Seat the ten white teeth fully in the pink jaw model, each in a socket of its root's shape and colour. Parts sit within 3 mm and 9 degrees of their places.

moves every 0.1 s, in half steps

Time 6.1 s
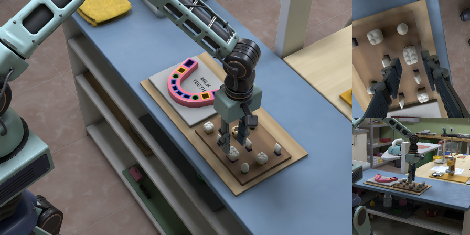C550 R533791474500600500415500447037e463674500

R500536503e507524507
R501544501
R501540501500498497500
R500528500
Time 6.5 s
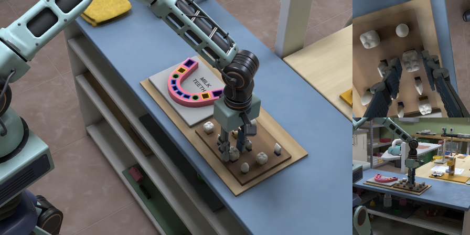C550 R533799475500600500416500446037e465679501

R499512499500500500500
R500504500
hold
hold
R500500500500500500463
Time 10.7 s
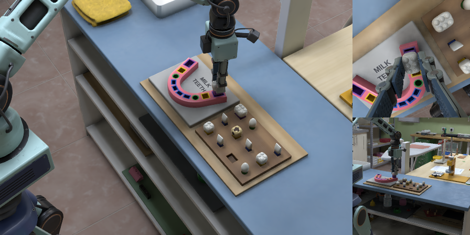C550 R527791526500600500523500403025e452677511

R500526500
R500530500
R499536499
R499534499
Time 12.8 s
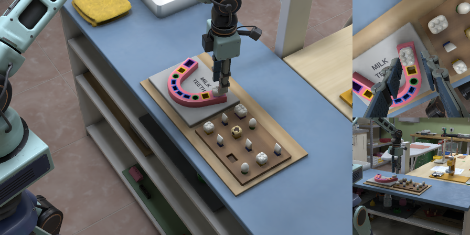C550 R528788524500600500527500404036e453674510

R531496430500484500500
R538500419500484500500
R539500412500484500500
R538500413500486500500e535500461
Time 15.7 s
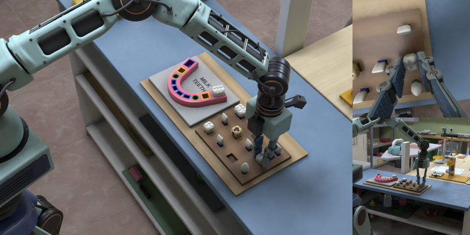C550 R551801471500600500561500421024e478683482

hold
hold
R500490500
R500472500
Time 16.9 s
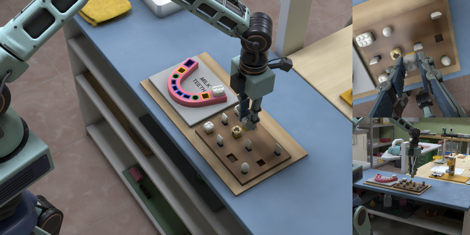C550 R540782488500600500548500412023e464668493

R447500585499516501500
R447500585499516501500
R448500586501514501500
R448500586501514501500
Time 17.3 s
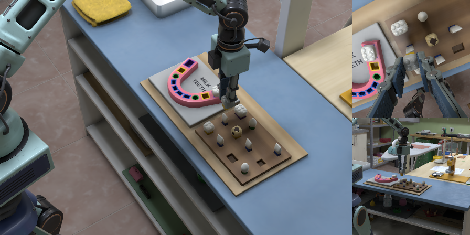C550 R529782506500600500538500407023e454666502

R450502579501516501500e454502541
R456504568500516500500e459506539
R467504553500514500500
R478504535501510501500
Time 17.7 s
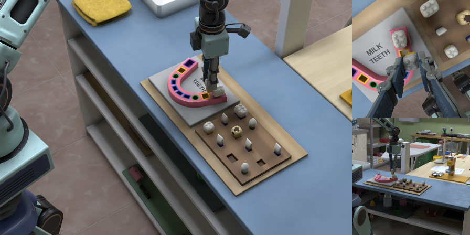C550 R519782521500600500526500404023e445666510

R487506519501506501500
hold
hold
hold
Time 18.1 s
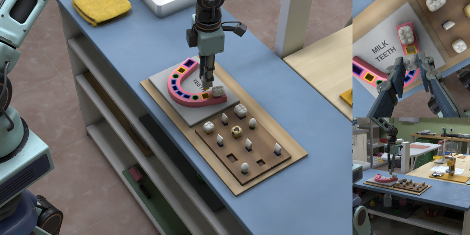C550 R518783524500600500524500403023e444667511

R500516500
R501532501
R501534501
R500528500
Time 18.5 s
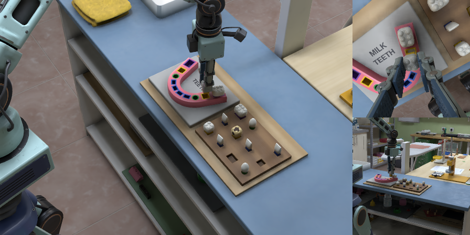C550 R518788524499600500524500403023e446669512

R500524500
R500524500
R500526500499500499500
R500530500
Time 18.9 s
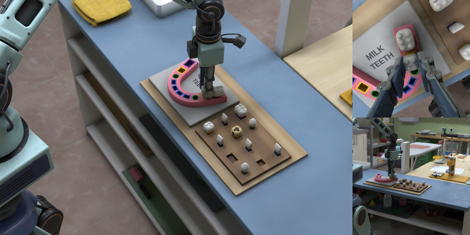C550 R518794524500600500524500403023e447672513

R500534500
R501532499
R501528499
hold
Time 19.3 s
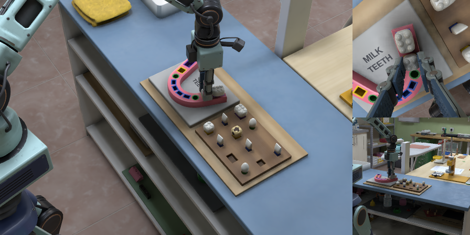C550 R518796524500600500524500403023e448674513

hold
R500516500
R500504500
R501500499
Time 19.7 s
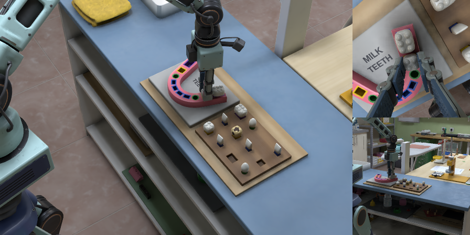C550 R518796524500600499524499403023e448674513

R501500499501500501511
hold
hold
hold
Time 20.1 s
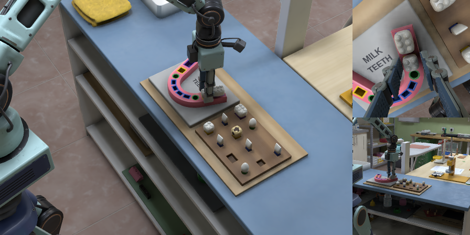C550 R518796524500600500524500403034e449674512

R499496501
R500480500
R500462500e484482500
R503458497500504500500
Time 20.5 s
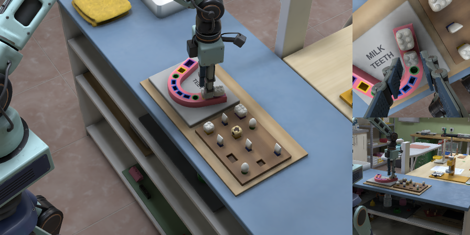C550 R518791524500600500523500403034e447671512

R510466494500508500496
R525478480500512500500
R543488464500516500500
R560496453500518500500
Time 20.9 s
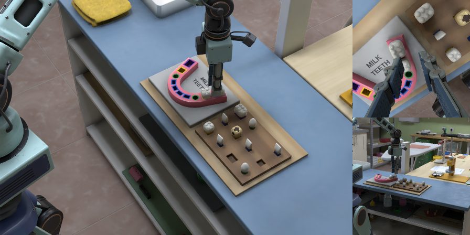C550 R525786518500600500513500401030e449670510

R570502446500520500500
R573506441500520500500
R572510442500518500500
R564516449500518500500
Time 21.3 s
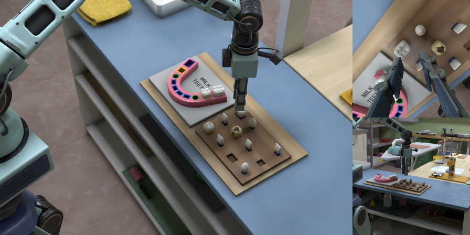C550 R541788506499600500499500400030e461677503

R555520457499518499500e540542478
R539518471500514497500e526534487
R522514483501510499500
R510508491500506500500
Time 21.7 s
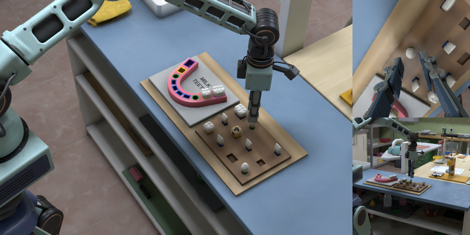C550 R548792500499600500489500401030e468685499

hold
hold
hold
R500518500
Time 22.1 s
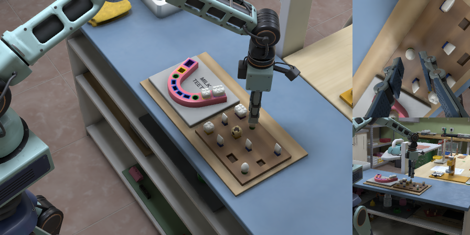C550 R548792500500600500489500401030e468685499

R503534500501500499500
R503540500
R500534500
R500524500
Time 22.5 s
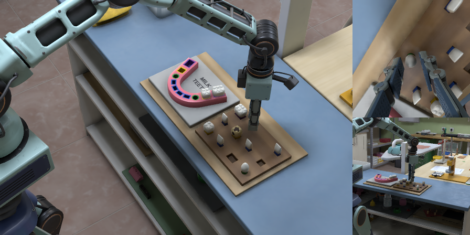C550 R548800500500600500489500401030e470689499

R500512500
hold
hold
R501500501499500499470
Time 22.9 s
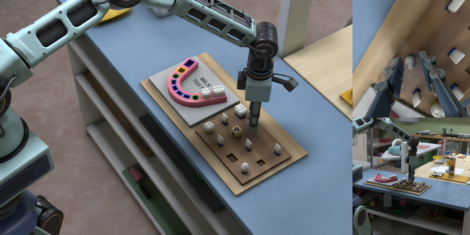C550 R548801500500600500489500401030e470690499

hold
R500500500500500500500
R499500499
hold
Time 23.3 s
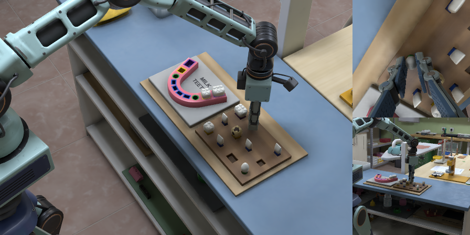C550 R548801500501600500489500401018e470690499

hold
R500498500
R500482500
R499462501
R494440502
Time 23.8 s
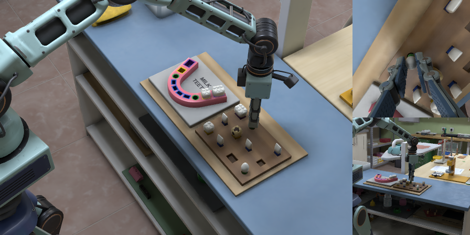C550 R548798500501600500489500401018e469687499

R487430506499498501500
R469436519499494501500
R448454532500492500500e451450530
R426474544500494500500
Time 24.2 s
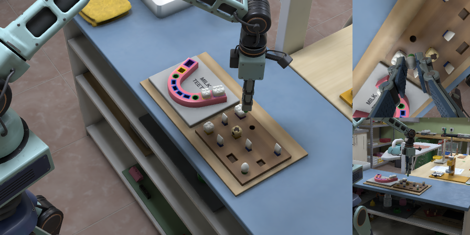C550 R542784504501600500492500400018e461676502

R415488551499494501500
R409496554499492501500
R412498554499492501500
R418502549500494503500e442476525
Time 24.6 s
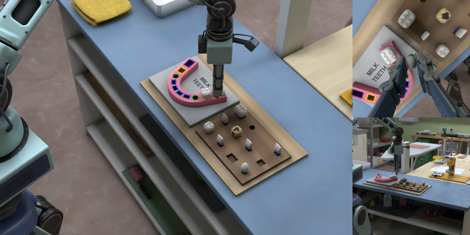C550 R525782514501600500497500400018e447666509

R432504541500494503500e452484521
R453506528501494501500
R472506517500496500500
R487504506
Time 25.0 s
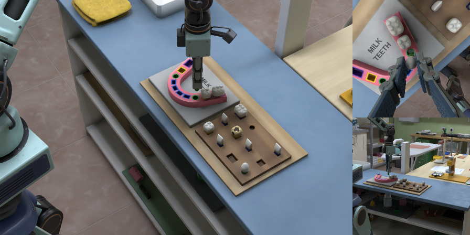C550 R511783522501600500501500400018e439664512

hold
hold
hold
R501518501
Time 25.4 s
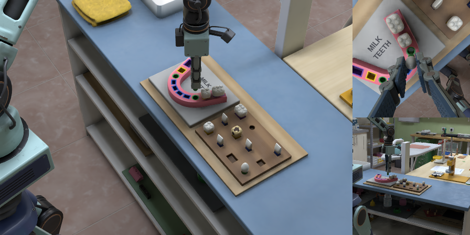C550 R511783522501600500501500400018e438663513

R501532501
R501536501
R500530500501498501500
R500524500
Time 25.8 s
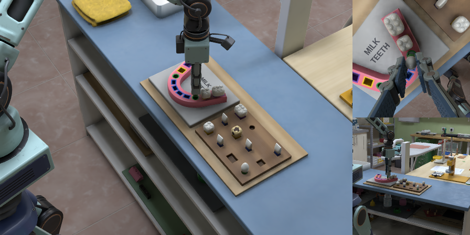C550 R511790523500600500502500400018e441667514

R501522499500500500500
R500526500
R500530500
R500534500
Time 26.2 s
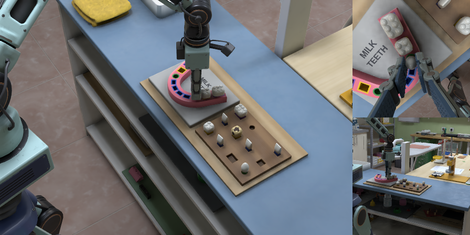C550 R511795523500600500502500400018e443670514

R500534500
R500530500
hold
hold
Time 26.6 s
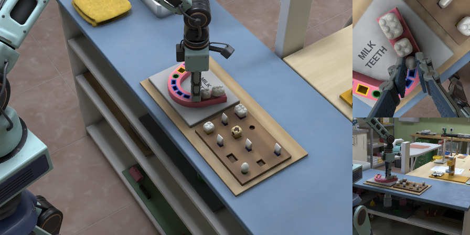C550 R511796523500600500502500400018e444671514

R500516500
R500506500
R500502500e496504504
R500502500500500500511
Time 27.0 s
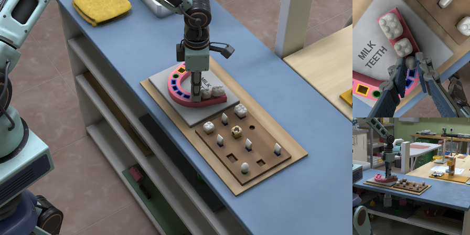C550 R511796523500600500502500400018e443671515

hold
hold
hold
R500494500
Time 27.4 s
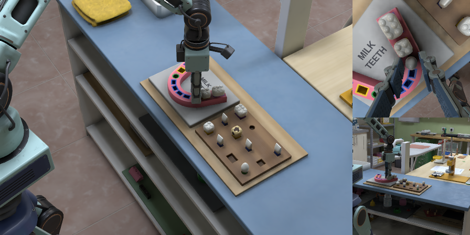C550 R511797523500600500502500400029e443671515

R500480500
R501464499500502500500
R504458496500508500500
R510464491500514500495
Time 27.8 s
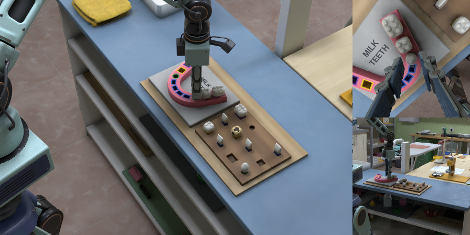C550 R511791523500600500501500400029e441667514

R528478475500526500500
R548488458499534501500
R567496443499538501500
R578500434500538500500e555532481
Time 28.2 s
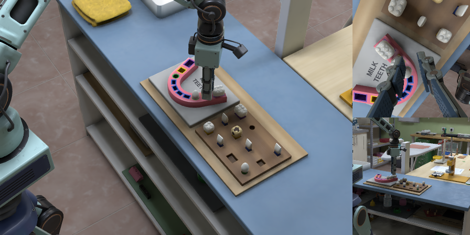C550 R521787514500600499476500403024e447669511

R581502428501538499500e561536475
R581502428500538500500e560536468
R581500428500538500500e563540463
R584500429501538499500
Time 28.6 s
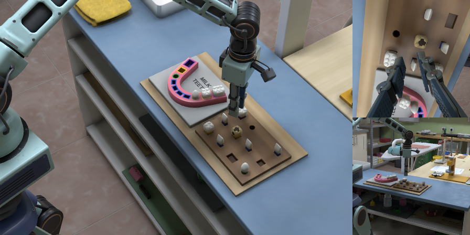C550 R539787499499600500449499414024e460678504

R582506430501538499500
R579510430499538499500
R570516438499538499500
R561520446500538497500
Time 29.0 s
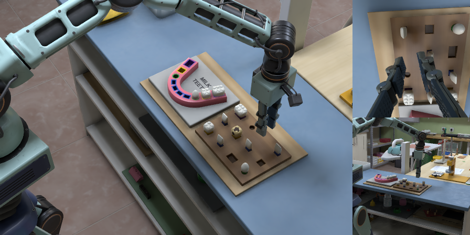C550 R556789484499600499427499432024e474689493

R543520462501530499500
R527516479501522499500
R512508492500512497500
hold
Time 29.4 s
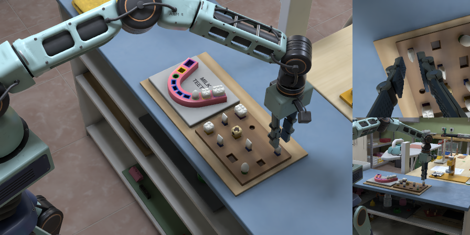C550 R562792478500600500416500446024e479695486

hold
R500500500500500500500
hold
hold
R500518500
